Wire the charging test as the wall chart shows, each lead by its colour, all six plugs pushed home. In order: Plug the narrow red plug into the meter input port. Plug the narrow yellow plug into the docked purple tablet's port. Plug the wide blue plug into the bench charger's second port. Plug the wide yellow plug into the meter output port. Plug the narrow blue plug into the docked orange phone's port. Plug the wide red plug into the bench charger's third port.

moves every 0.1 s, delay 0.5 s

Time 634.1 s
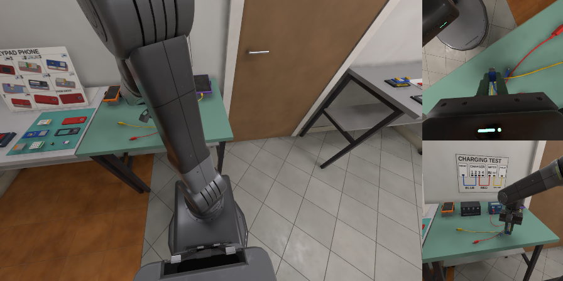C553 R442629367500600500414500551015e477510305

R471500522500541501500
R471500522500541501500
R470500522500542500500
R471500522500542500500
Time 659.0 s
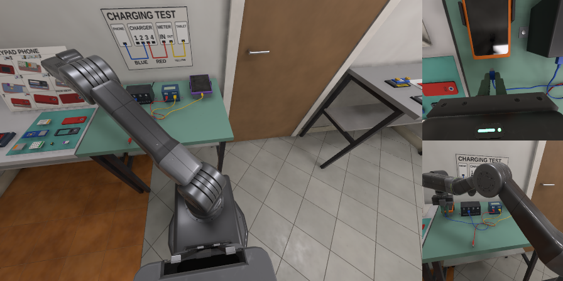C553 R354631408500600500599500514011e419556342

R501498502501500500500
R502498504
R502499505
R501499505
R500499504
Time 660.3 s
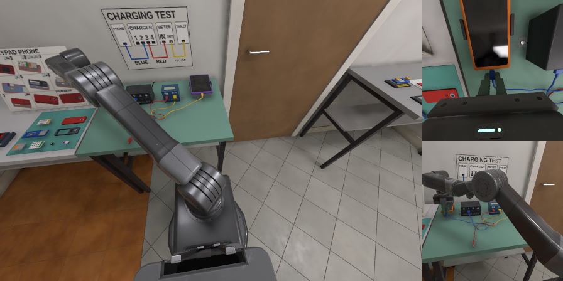C553 R354631413501600500599499514011e417561346

R501499498
R501499497
hold
hold
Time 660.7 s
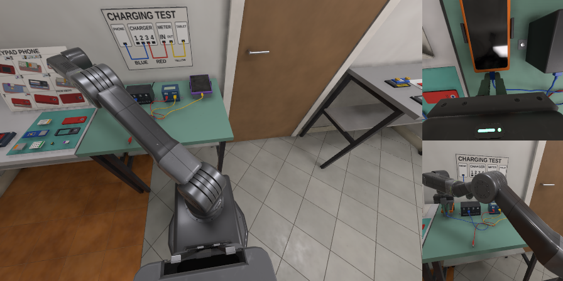C553 R354631414501600499599500514011e417562347

R502498499
R501498500500500500514
R501498501500500500508
hold
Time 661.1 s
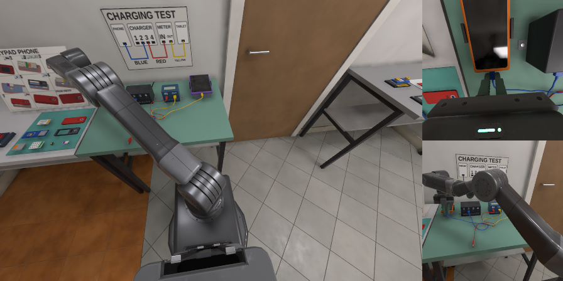C553 R354631413500600501599500514011e418560345

hold
hold
R501499499
hold
R501496498
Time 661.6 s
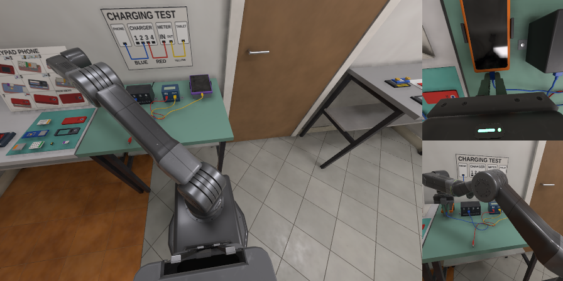C553 R354631413500600501599500514012e417561346

R502492496
R503488490500499500500
R505485484500496500500
R508486476500490500500
R512489471500482500500
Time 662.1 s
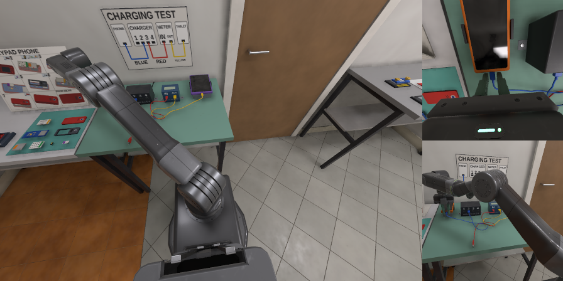C553 R354630413500600501599500514019e417561345

R517494471500472500500
R520497472500465500500
R521499473500461499500
R522500474500459499500
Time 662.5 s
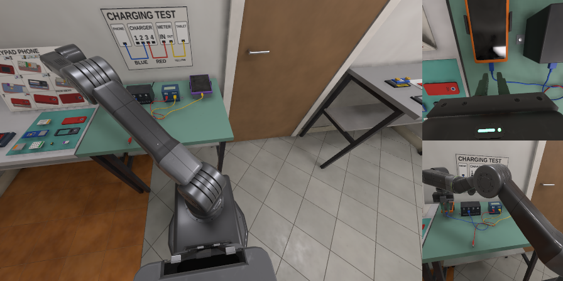C553 R356625407500600501598500521019e421553340

R522501475500459500500
R522500474500459500500
R522500474500458499500
R522500474500458499500
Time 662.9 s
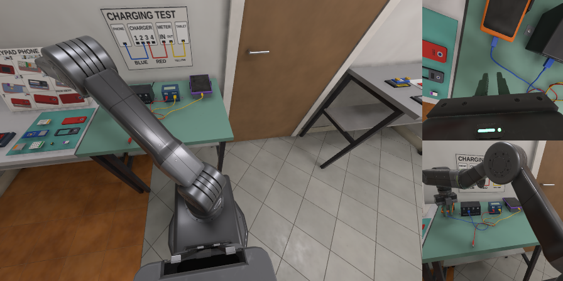C553 R365624393500600501569499572019e428539332

R522500474500458500500
R522500474500458500500
R522500474500458499500
R522500474500459499500
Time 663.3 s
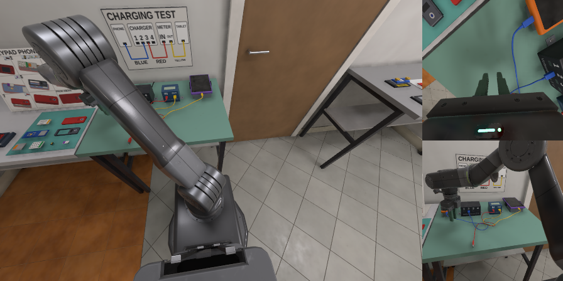C553 R373625383500600501520499598019e436530325

R522501475500459499500
R522501475500458500500
R522500474500458500500
R522500475500459499500
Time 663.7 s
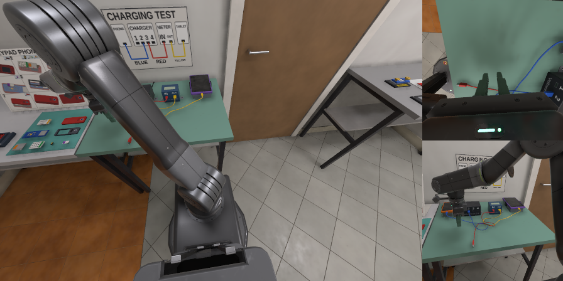C553 R383625372500600501457499590019e444523318

R519501478500463499500
R516501481499469500500
R512500486499478500500
R508500491500486500500
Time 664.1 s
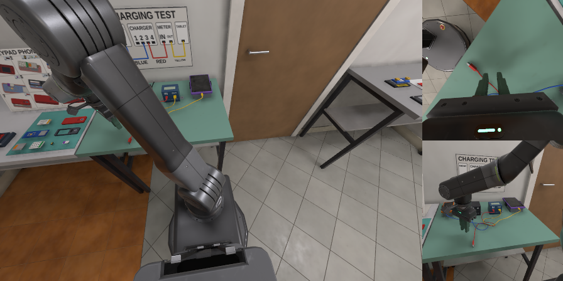C553 R392626361499600501412499547019e453517311

R504499496500493500500
hold
hold
hold
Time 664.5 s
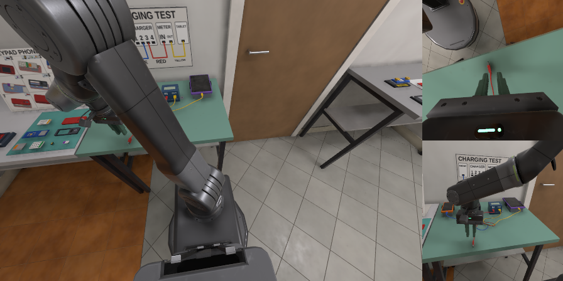C553 R399626353500600500400500501019e458514306

hold
hold
R501500500
hold
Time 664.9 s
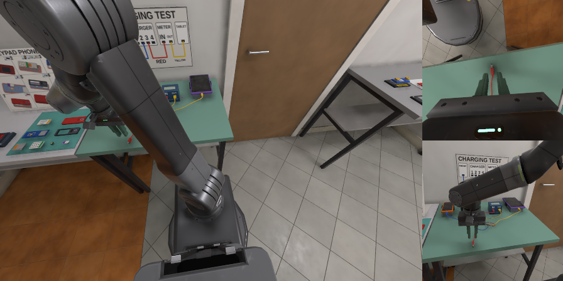C553 R400626352500600500400500495019e459514305

R501500500
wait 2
R497506502500500505500
R493512505500501510500
R491514506499501512500
R492514505499501512500
R496512503500501509500
R500510501500500505500
R501509500
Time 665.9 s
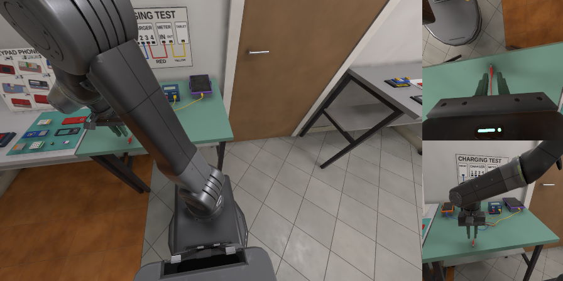C553 R398629353493600500400493496019e459514306

R502507500
R505503499500500498500
R508503500500500494500
R510505500501500487500
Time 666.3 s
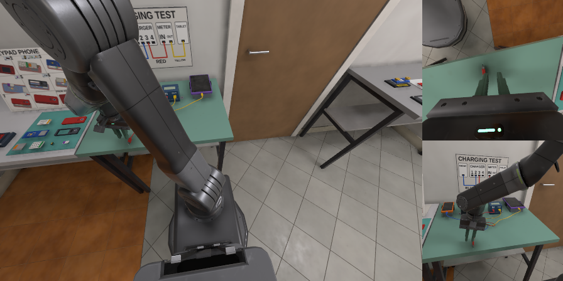C553 R395635354480598499402480497019e458515309

R511508500501500479500
R509510500501500476500
R507509500501500477500
R509503500501500483500
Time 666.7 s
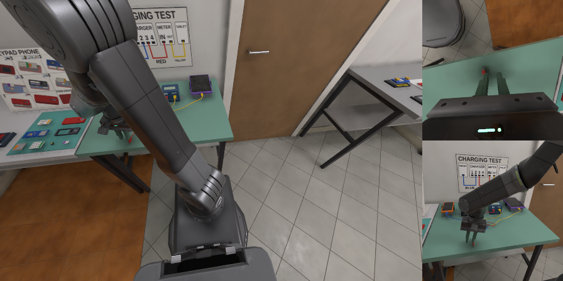C553 R396636354482598500402482496018e457515309

R511499500
R509501500500500507500
R505502500499500516496
R503500500500500512500
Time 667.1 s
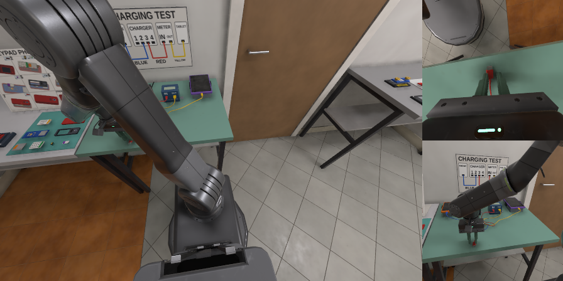C553 R400639355512599501401512496019e446520311

R501499500500500505500
R500499500500500501506
hold
hold
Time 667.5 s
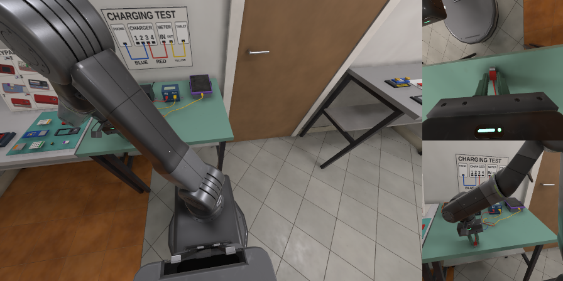C553 R404640355515599501401515496019e449519311

R501500499500500501500
R501502500500500503500
R501504500500500505500
R501505500499500505500
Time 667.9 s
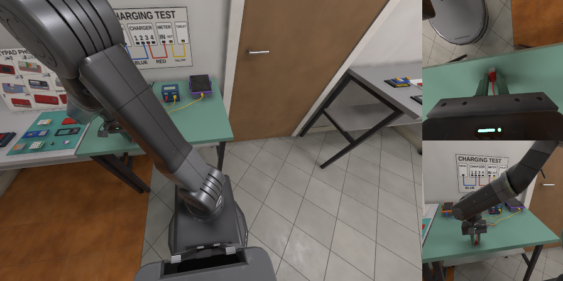C553 R404640355507600501400507496017e451518311

R501506500499500503490
R500504500
R500501500
hold
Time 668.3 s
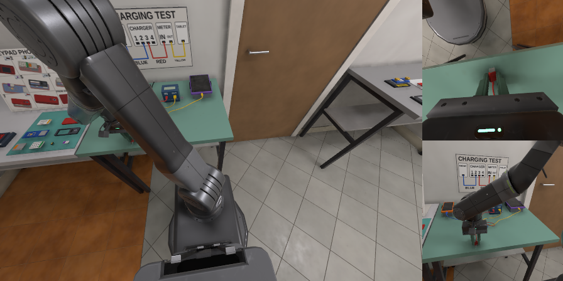C553 R404641355502600501400502496017e452517311

hold
hold
hold
R501497499
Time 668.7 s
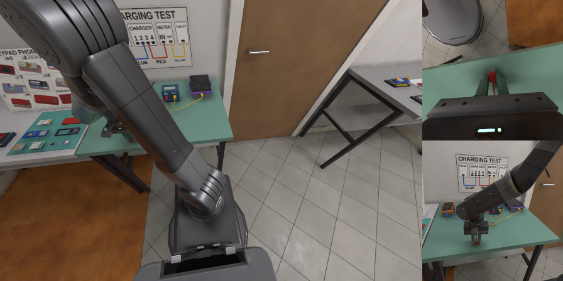C553 R404641355500600500400500496017e452517311

R501492500500501500500
R500485503500505501500
R499481507500511502500
R499480512500520503500
R498481517501529504500
R497484521502535504500
R497488524502538504500
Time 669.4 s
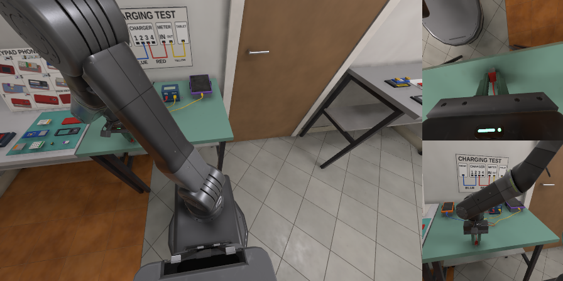C553 R404639355500600500400500498016e455516310

R497492525503539504500
R498496525504540504500
R498498525504540503500
R498499525505540503500
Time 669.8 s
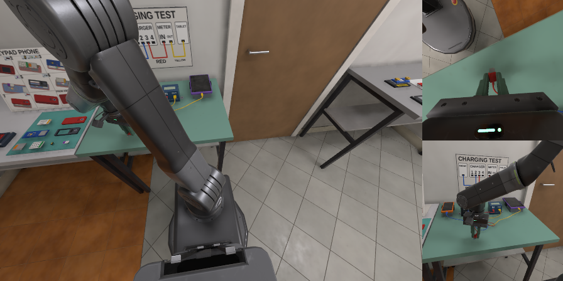C553 R403631361495600502406495533016e458515310

R499500526506540502500
R500500525505540501500
R500499525505540501500
R500499525506540500500
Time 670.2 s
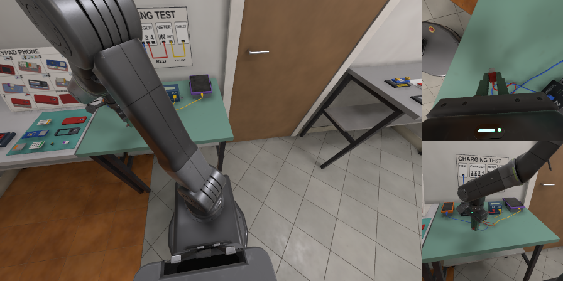C553 R401628372493599510442488581016e457516313

R500500524506540499500
R500500523505540498500
R501500523504540497500
R502499522504539497500
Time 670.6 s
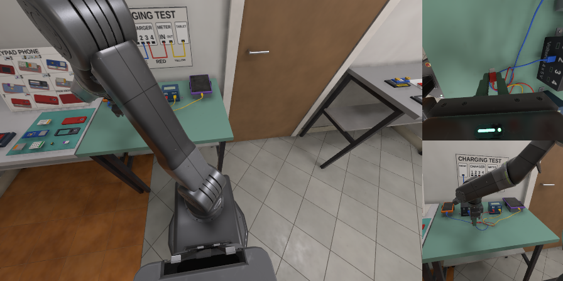C553 R400628385502598521507479598016e452519317

R501499522504539496500
R500500521503538496500
R500503521502533496500
R500504521502526497500
